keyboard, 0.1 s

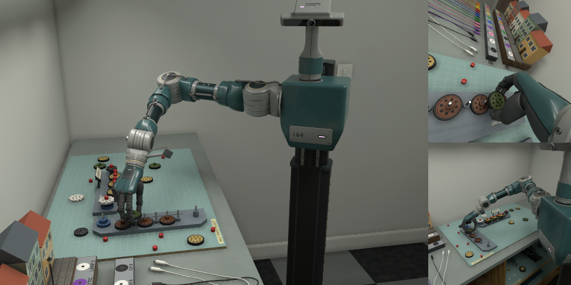R -251 636 1226, 2 100 -2, -34 -2 -94, 44, tips 16 17 125, 24 75 125, 6 76 125, -10 42 59, -21 41 54. Base. Camera 702, 0 32 95, 100 1 0

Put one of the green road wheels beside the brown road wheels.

> f5 x15
